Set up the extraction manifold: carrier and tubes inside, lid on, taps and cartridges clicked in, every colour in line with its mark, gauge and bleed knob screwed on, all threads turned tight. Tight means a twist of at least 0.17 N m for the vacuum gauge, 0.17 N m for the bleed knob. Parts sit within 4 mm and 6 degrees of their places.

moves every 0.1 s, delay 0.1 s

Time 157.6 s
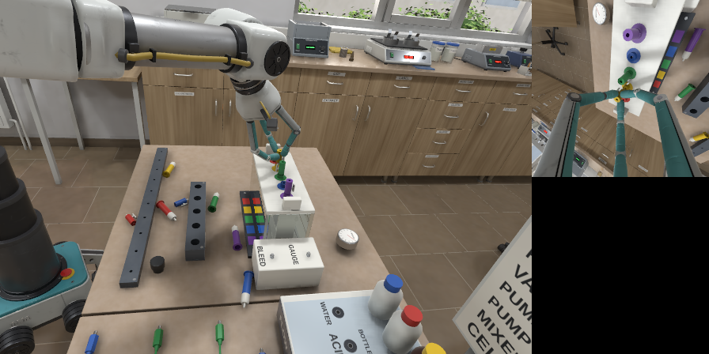C534 R513589400535586537407528523008t500488699i506503699m489507700e427514309

hold
R498498500
hold
hold
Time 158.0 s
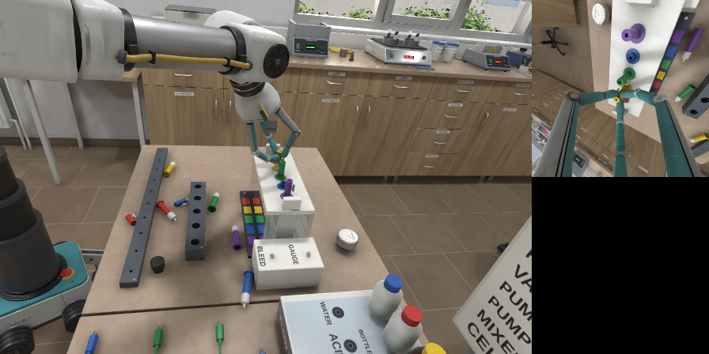C534 R513589400535586537407528523009t500488699i506503699m488507700e427514309

hold
hold
hold
R498498500499500500500
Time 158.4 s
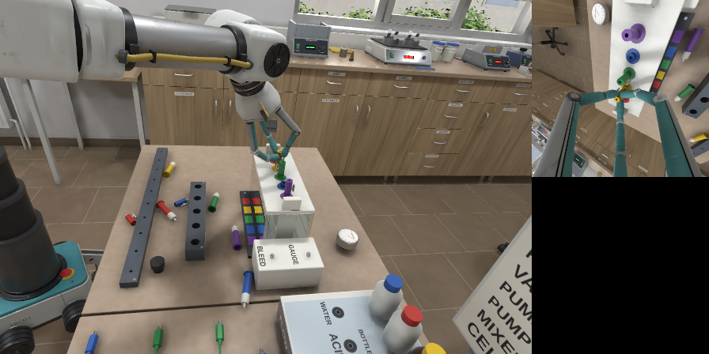C534 R513589400535586537407528523009t500488699i506503699m488507700e427514309

R498496500498500499500
R498496500498500498500
R498499500498500498500
R498502500
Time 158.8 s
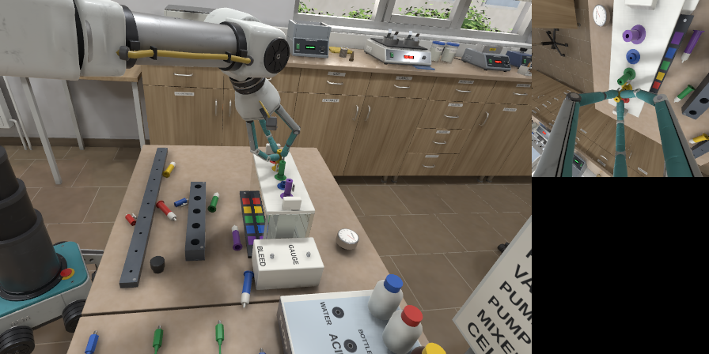C534 R513588400536586535407530523009t500488699i506503699m489507700e427514309

R498504500
R498504501
R498498500
Ri500499499m507495497
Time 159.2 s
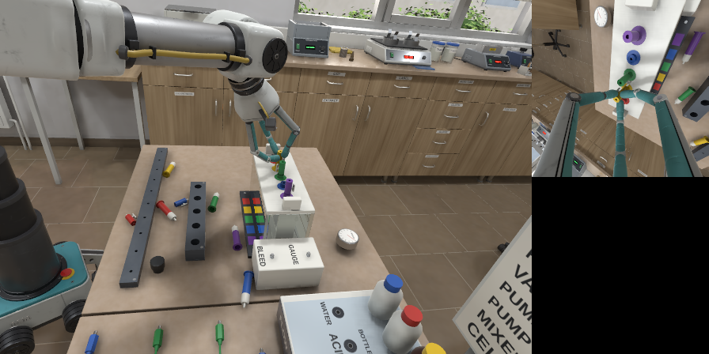C534 R513589400537586535408531523009t500488699i506503699m488507700e427514309

hold
hold
Rm505494498
hold
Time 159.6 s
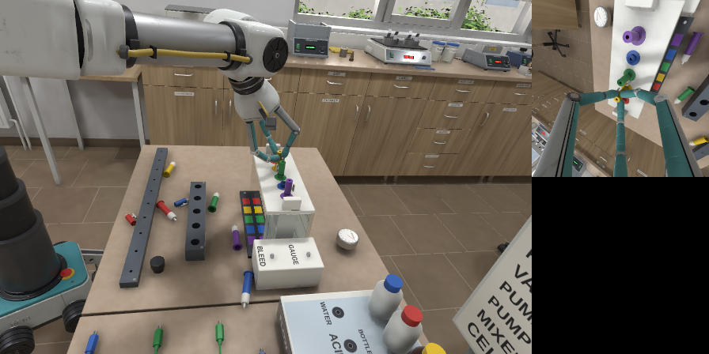C534 R513589400537586534407530523008t500488699i507502699m489507699e427514309

Rt500505499
R497498501
R497496501
hold
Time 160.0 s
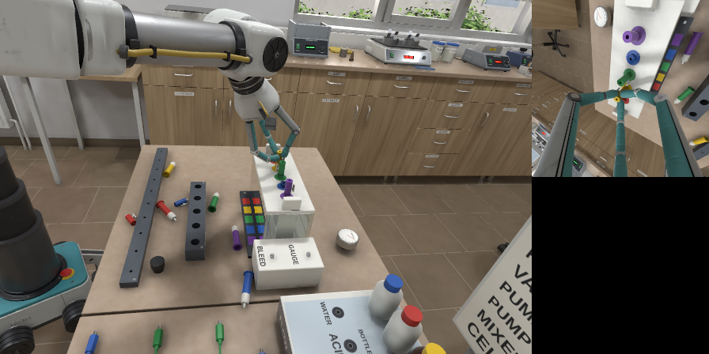C534 R513589400537586534407530523008t500488699i507502698m489507700e427514309

R498496500i497500499
hold
R499497500
hold
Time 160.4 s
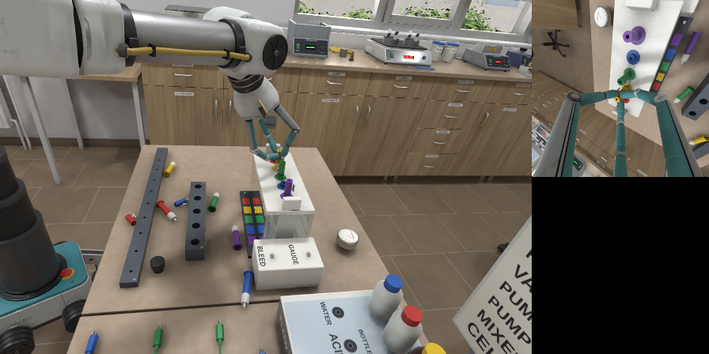C534 R513588400537586534407530523008t500488699i506503698m489507700e426514309

Ri499499500m505495498
hold
hold
R498499501501500499500
R498500501503500499500i499498499m504495498
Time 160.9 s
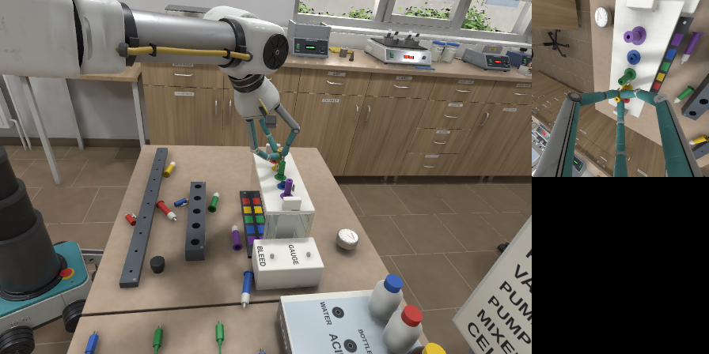C534 R513588400537586534407530523008t500488699i506502698m489507700e426514309

R498501501
R498503501503500500500
R498504502
R499505501
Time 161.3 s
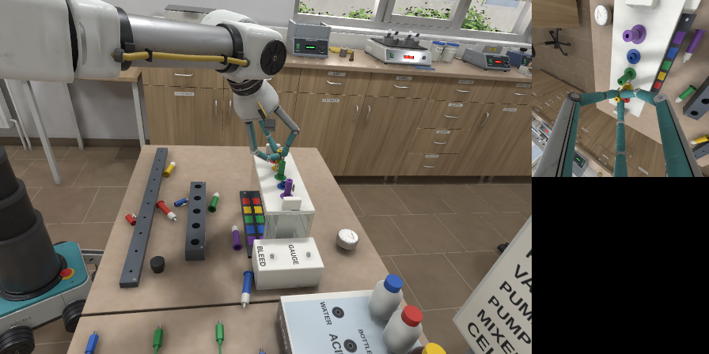C534 R513589400537585537408530524008t500488699i506502698m489507700e426514308

R498504501
hold
R498500501
hold
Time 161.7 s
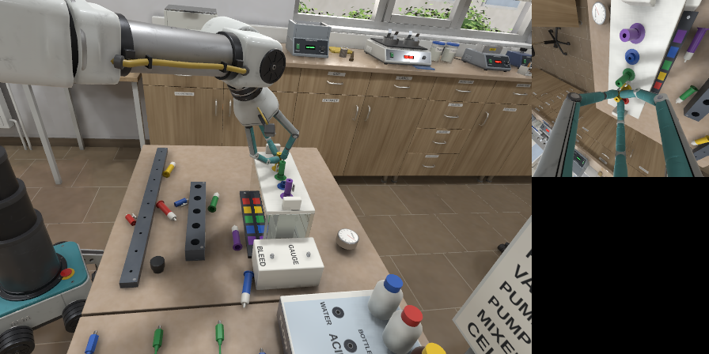C534 R513590400537585538408530524008t500488699i507501698m489507700e426514309

hold
Rt500503499i499499500m502498499
Rt500501500i500499500m501500500
Rt500499500i501501500m499500500
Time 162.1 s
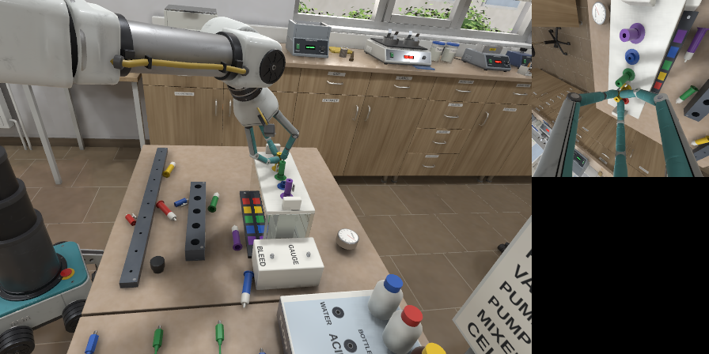C534 R513590400537585538408530524009t500488700i507501698m489508700e426514309

Rt500498500i502501500m498500500
Rt500498500i502502500m497501500
Rt500497500i503502500
Rt500495500i506505501m496502500
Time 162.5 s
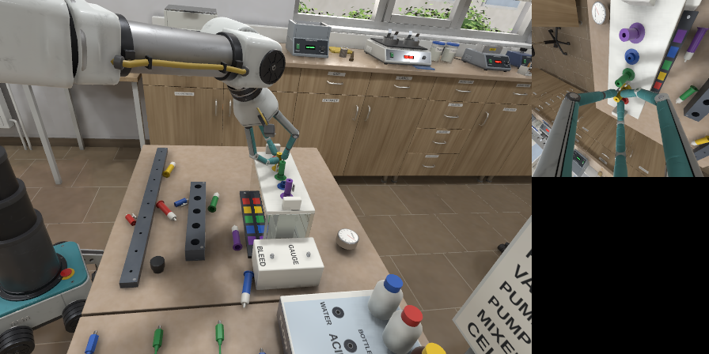C534 R513591400537585538408530524013t500485700i509503698m487508700e426514309

Rt500497500i506505501m498501500
Ri505504501
Ri503502501
R497494498
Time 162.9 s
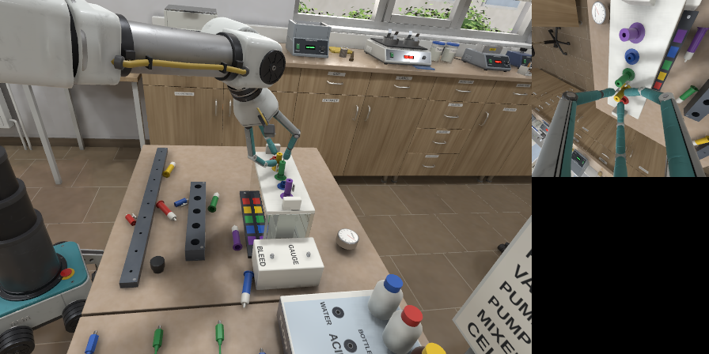C534 R513591400537585538408530524023t500482700i515508699m484510700e426514309

R493486495i501501500
R482476491499498500500t500497500i502502500m498501500
R465468488498494502500
R448466486497490505500t500498500
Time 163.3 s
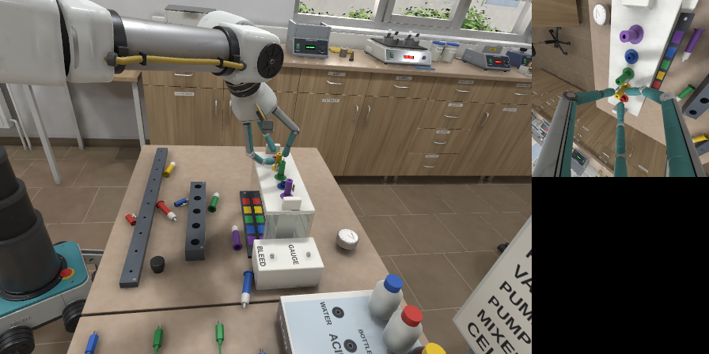C534 R510586398537585538407530523026t500480700i517509700m484510700e422515305

R434469487497486507500m499500500
R426476488497484508500
R422484489497482508500e466511478
R420492489497482509500e467513480
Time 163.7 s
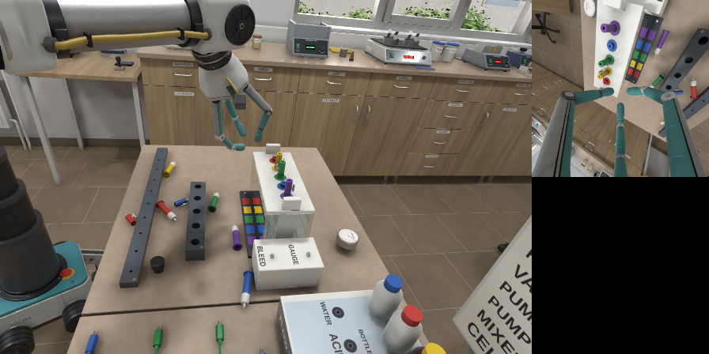C534 R488577394525588540403524507028t500479700i518510700m482510700e411517297

R419500490497481509500e466514481
R421510490498480509500
R425524491499480510500
R433539491499480510500
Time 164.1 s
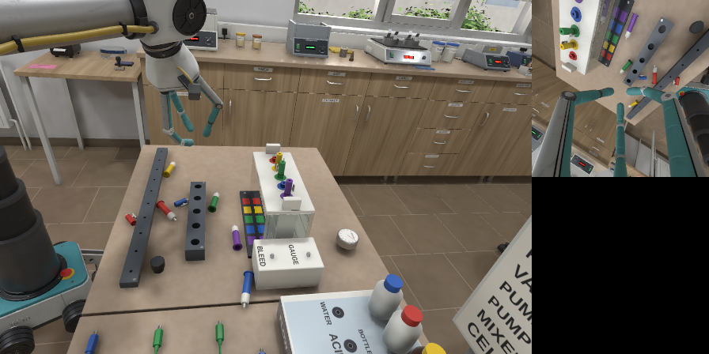C534 R461578391509591540402516486028t500479700i518510700m482510700e400521291

R443552493500480510500e480505491
R451562494501481509500e488502495
R457568495502482509500e498502500
R464566495502484507500e504499502
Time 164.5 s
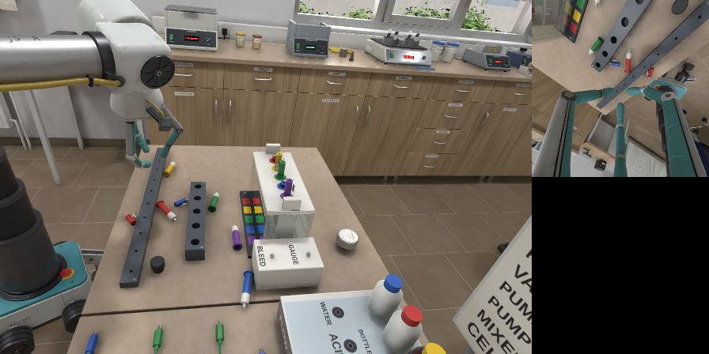C534 R441596389490591540407505464028t500479700i518510700m482510700e395522289

R473557496501487506500e509499503
R481544497501491504500
R490529499
R495516500e507496503
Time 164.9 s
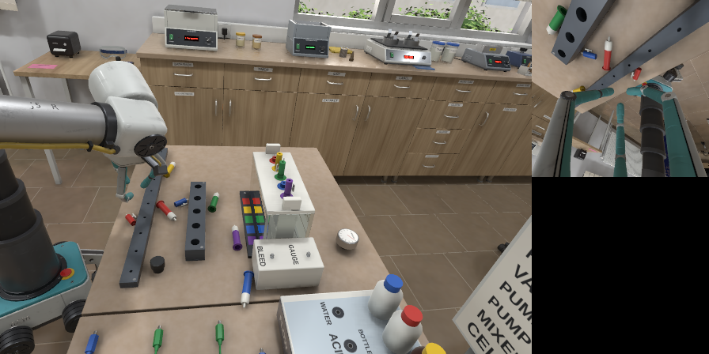C534 R432614388477589540413500451028t500479700i518510700m482510700e399521291

R497508500e504493501
hold
hold
hold
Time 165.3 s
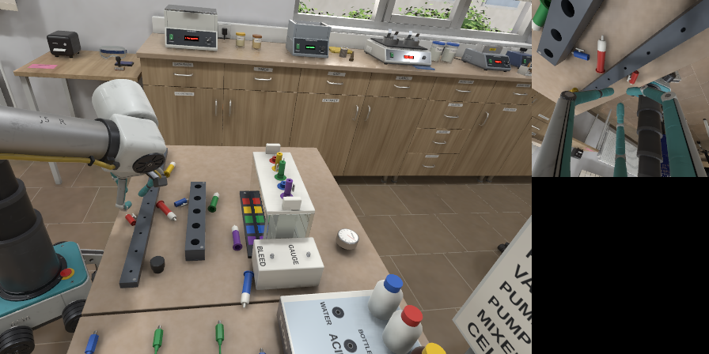C534 R431618388477589540413500450028t500479700i518510700m482510700e400520291

hold
hold
R500506499501503499500t500502500i499499500m501499500
R501514498502505498500t500505498i494497498m506496498
R500521497t500501500i499500500m501499500
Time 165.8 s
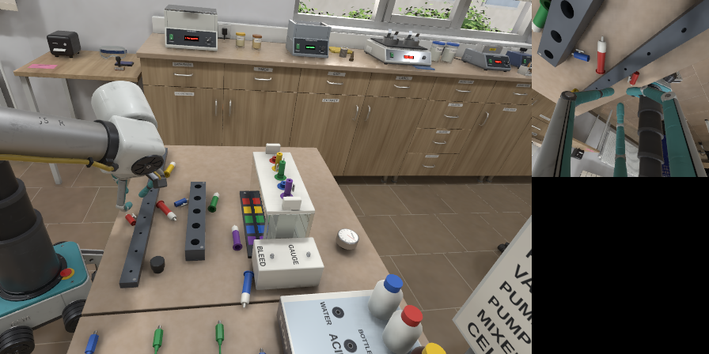C534 R432620387479589541412501453024t500481699i516509699m484509699e400520291

R499522499e508494503
R499517500t500499501i502501501e511493505
R499511501e509494504
Re505496502
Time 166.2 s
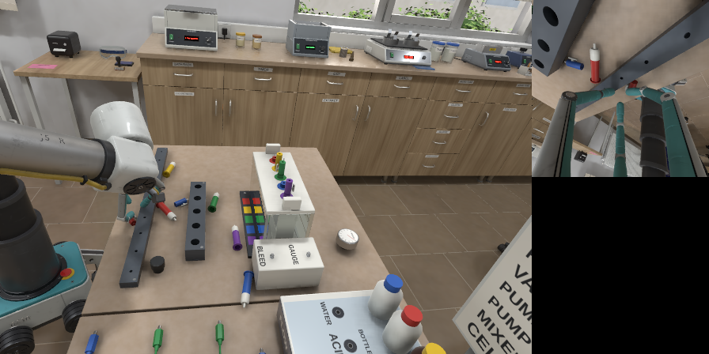C534 R432626387480588542411502454024t500481700i516509699m484509700e402518292

hold
R497500500
R495500500i503502501
R492499499
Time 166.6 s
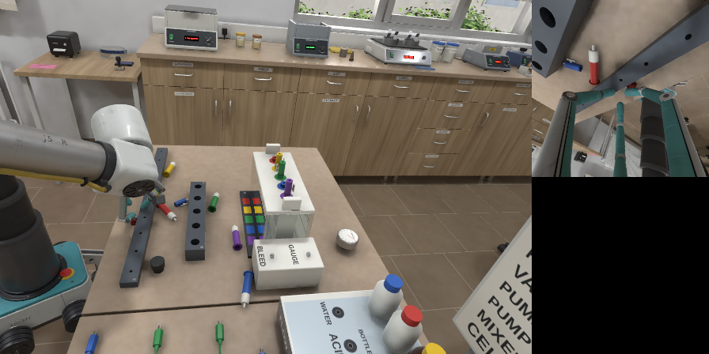C534 R432626387480589542411502454023t500481700i514507699m484509700e403517292

R489499499i503504502
R489499499i504504502
R489498499i504505502
R492490500i505505502
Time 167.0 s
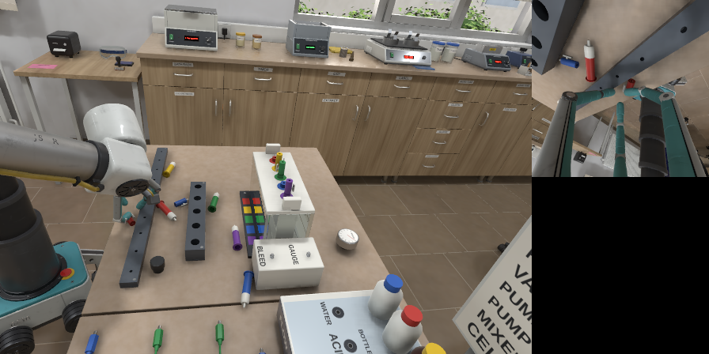C534 R429626386480589542411502454023t500481700i514508699m484509700e401517292

R495481500i505505502
R497476501
R498477501i499499500
R499484500i498497499
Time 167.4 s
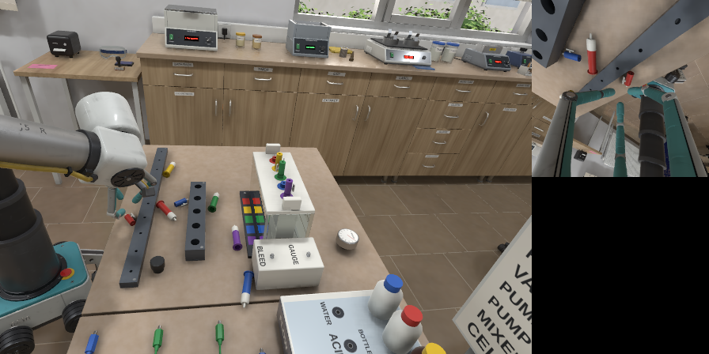C534 R428620386481589542411502454027t500481700i519512701m484509700e397516290

R499490501
Ri498499499
hold
Ri499500500
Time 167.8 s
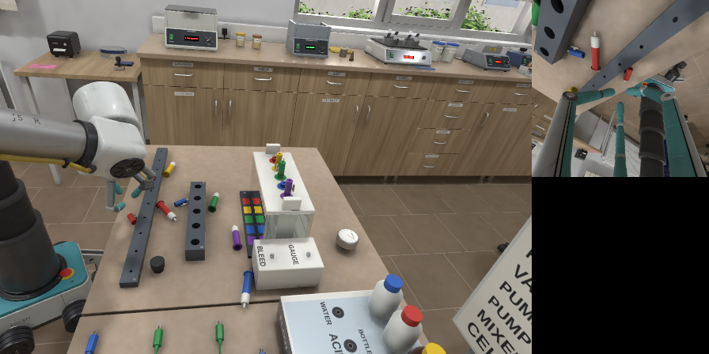C534 R428618386480588542411502454025t500481700i516510700m484509700e396515289

R499499500
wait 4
R500499501
hold
hold
hold
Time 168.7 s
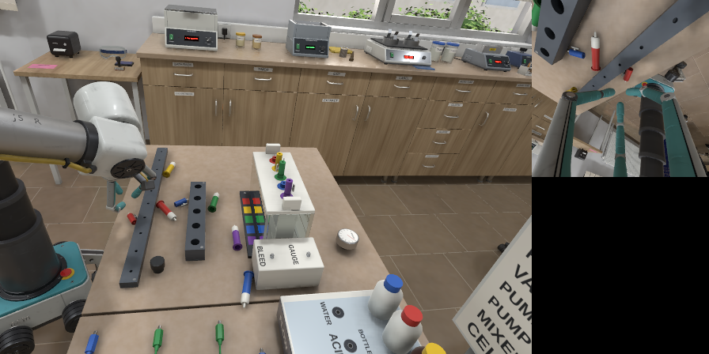C534 R428618386480588542411502454025t500481700i516510700m484509700e397515290

hold
R499500500
Re501496500
Re504493501
Re506488502
R499500501e509484504
